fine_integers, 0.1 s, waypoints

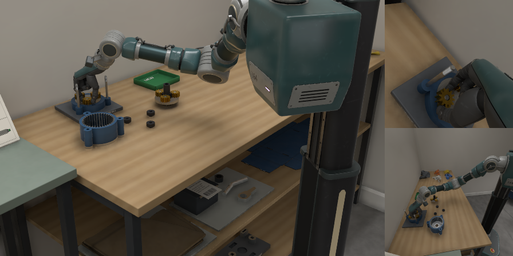R 448 -617 55, -1 0 -100, 77 -64 -1, 17, tips 16 25 124, 15 68 125, 7 45 63, -10 43 56, -22 42 51. Base. Camera 514 959 731, -23 -86 -45, -97 26 1
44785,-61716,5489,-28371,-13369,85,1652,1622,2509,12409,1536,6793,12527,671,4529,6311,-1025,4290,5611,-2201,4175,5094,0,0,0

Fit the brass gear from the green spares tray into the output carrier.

44810,-61736,5421,-28365,-13367,89,2131,1617,2214,12397,1598,7087,12531,671,4531,6303,-1027,4264,5582,-2165,4175,5082,6,-5,3
